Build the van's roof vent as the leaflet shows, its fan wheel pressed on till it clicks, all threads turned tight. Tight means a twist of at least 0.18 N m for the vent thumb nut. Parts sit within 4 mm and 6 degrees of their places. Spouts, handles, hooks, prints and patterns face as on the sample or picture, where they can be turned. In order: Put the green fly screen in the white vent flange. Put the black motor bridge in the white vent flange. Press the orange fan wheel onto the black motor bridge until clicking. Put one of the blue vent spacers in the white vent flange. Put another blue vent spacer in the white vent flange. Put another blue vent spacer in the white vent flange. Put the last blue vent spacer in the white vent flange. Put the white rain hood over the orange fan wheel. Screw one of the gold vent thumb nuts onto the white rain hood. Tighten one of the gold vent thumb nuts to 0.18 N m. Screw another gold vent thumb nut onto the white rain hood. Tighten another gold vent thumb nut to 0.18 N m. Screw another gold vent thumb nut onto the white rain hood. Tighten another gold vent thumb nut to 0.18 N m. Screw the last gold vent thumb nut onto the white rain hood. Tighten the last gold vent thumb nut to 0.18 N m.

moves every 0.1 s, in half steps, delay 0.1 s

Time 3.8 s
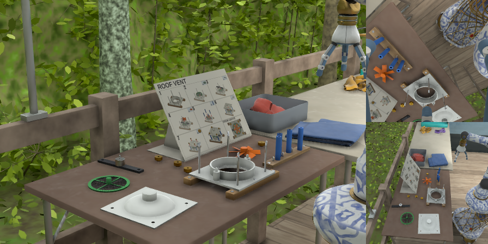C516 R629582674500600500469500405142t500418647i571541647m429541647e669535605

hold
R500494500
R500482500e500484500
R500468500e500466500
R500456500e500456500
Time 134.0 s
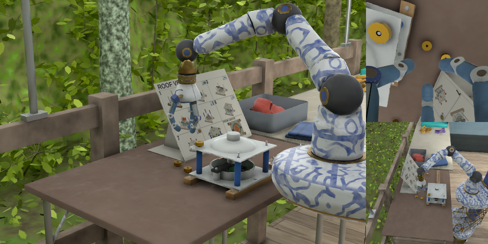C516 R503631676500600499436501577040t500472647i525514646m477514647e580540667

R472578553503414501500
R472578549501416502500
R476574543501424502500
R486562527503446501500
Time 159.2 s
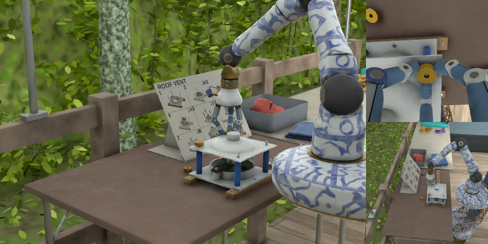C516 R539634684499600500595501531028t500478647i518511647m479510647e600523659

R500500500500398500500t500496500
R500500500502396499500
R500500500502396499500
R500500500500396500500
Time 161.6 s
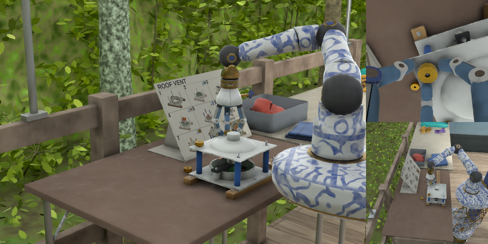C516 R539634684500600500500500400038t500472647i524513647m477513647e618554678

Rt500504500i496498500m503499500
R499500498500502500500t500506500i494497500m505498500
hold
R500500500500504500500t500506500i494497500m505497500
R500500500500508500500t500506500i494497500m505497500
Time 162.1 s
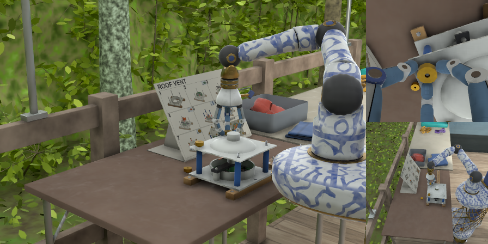C516 R539634684500600500499500400029t500478647i519511647m480512647e618554678

R500498500500516500500t500506500i499499499m505497500
R500500500500532500500t500502499i495497498m503498499
R500500500500550500500t500506497i490495495m508495496
R500500500500574500500t500508496i486493494m511493494
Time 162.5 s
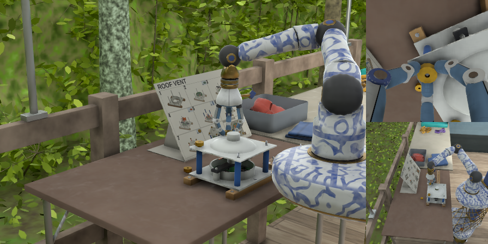C516 R539634684500600500485500401024t500481648i518510648m483511648e618553678

R500500500500594500500t500509496m511493494
R500498500500604500500t500509496i485493493m512492494
R500500500500604500500t500511495i484492492m513492493e492476488
R500500500500606500500m513491492
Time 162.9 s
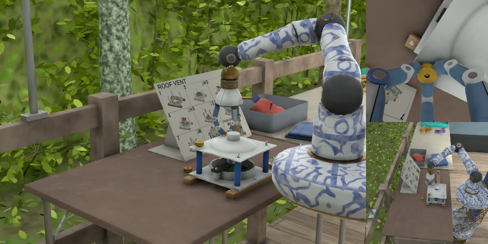C516 R539634684500600500428500431023t500481647i517509647m484510647e616547675

R501498502500606500500
R501498502500604500500
R500498500501604502500
R500498500501604502500
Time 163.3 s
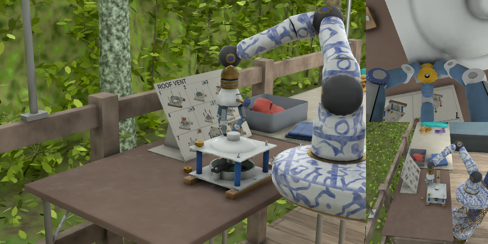C516 R539635684500600500400500503022t500482647i517510647m484510647e613541672

R501500502500606500500
R501500502500606500500
R501498502500604500500
R501498502500604500500
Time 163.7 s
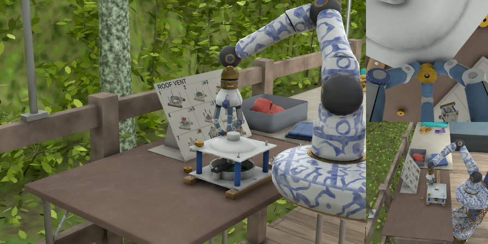C516 R539635684500600500433500574022t500481647i517509647m484510646e609534668

R501498502500606500500
R500498500500606500500
R500500500501606502500
R500500500501604502500
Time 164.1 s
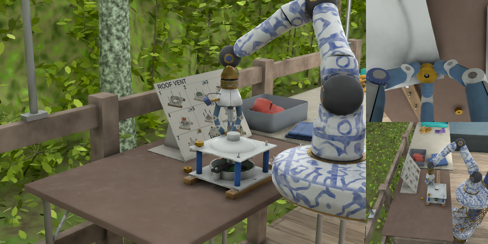C516 R539635684500600500506500600022t500481647i517509647m484510646e604528663

R501498502500604500500e481482483
R501498502500604500500e489490492
R500498500500604500500
R502498499500604500500
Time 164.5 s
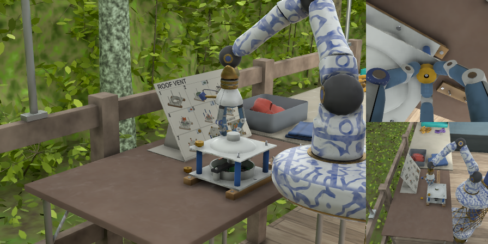C516 R539635684500600500575500566022t500481647i516509647m483509646e600524659

R500498500500598500500
R500498500500560500500
R500498500500520500500
Rt500510495i487493493m512493494
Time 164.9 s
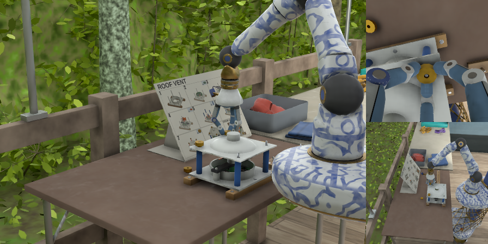C516 R539635684500600500600500506022t500481647i516509647m483509646e596521656

Rt500508496i490495495m510494495
hold
hold
Ri489494495
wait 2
R500496500t500504499i495497498m505497498
R500496500500498500500t500501500i499500500m501500500
R500498500500492500500t500499500i501500500m499500500
R500498500500484500500t500498500i501501500m499501500
